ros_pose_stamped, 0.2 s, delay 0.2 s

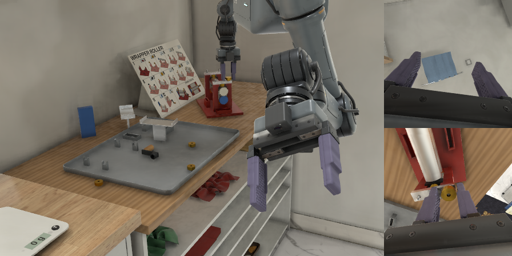R 16 -649 1011, 0 0 -100, -100 -5 0, 33. L 161 702 1208, 19 82 -54, -77 47 44, 94. Base. Camera 331 1212 1499, -8 -93 -35, -99 10 -4
right_pose: {position: {x: 0.0159, y: -0.6494, z: 1.0113}, orientation: {x: -0.725, y: 0.689, z: 0.001, w: 0.003}}
right_gripper: {position: 0.0331}
left_pose: {position: {x: 0.1615, y: 0.7024, z: 1.2079}, orientation: {x: -0.338, y: 0.809, z: 0.389, w: 0.281}}
left_gripper: {position: 0.0940}
base: {forward: 0.0000, left: 0.0000, turn_left: 0.000}

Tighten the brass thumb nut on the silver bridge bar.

right_pose: {position: {x: 0.0148, y: -0.6491, z: 1.0113}, orientation: {x: -0.949, y: 0.314, z: -0.001, w: 0.000}}
left_pose: {position: {x: 0.1611, y: 0.7025, z: 1.2080}, orientation: {x: -0.338, y: 0.809, z: 0.389, w: 0.281}}
